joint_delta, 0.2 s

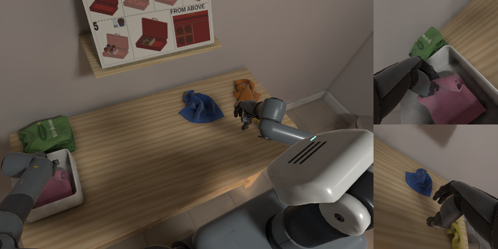R joints -11 70 -12 137 27 -72 66, 461 -320 962, -1 1 -100, 96 -27 -1, 49, tips 16 14 123, 27 80 125, 6 80 124, -16 80 121. L joints 55 73 -84 82 77 -32 26, 616 432 844, -18 1 -98, -98 6 18, 3, tips 12 -40 122, 24 -57 124, 6 -62 125, -13 -54 121. Torso joints 709. Base. Camera 66 227 1757, 48 -34 -81, -46 -88 10

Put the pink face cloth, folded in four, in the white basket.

R500500500500500500500501t500500500i500500500m500500500r500500500 L488496499496473527520497t510467483i498520491m500513494r500502499 B500500500
